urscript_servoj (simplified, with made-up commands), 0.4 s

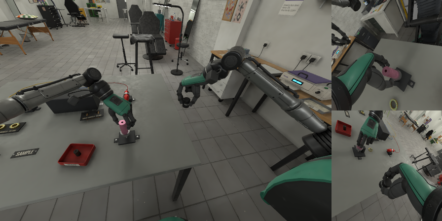R joints 42 66 -19 118 78 -78 2, 480 -254 996, 0 -1 -100, 82 58 0, 23, tips 15 28 124, 24 65 126, 6 66 126, -10 43 56, -22 42 51. L joints 92 16 -92 56 124 -84 -93, 531 14 888, 1 0 -100, 62 78 0, 43, tips 15 -18 125, 24 -75 126, 7 -76 125, -10 -41 65, -22 -40 58. Torso joints 234. Base. Head -20 34. Camera 143 -30 1292, 69 -28 -67, -33 -94 5
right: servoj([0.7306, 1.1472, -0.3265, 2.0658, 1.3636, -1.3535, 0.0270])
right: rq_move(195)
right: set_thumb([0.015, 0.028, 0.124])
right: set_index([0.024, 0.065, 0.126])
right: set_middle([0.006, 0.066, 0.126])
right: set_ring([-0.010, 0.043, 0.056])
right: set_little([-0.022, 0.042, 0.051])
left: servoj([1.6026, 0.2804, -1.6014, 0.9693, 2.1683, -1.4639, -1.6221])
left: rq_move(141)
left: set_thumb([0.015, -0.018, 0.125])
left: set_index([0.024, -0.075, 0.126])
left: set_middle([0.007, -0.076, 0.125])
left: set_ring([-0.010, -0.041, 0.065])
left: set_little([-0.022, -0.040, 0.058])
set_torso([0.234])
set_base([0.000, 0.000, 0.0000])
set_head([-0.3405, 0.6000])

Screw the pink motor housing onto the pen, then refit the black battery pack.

right: servoj([0.7677, 1.1101, -0.3594, 2.0702, 1.3315, -1.3751, 0.0551])
right: rq_move(236)
right: set_thumb([0.017, 0.047, 0.118])
right: set_index([0.022, 0.055, 0.123])
right: set_middle([0.006, 0.056, 0.122])
left: servoj([1.6533, 0.3268, -1.5624, 1.0361, 2.1746, -1.4860, -1.5302])
left: rq_move(143)
left: set_ring([-0.010, -0.040, 0.066])
left: set_little([-0.021, -0.040, 0.059])
set_base([0.000, 0.000, -0.0001])
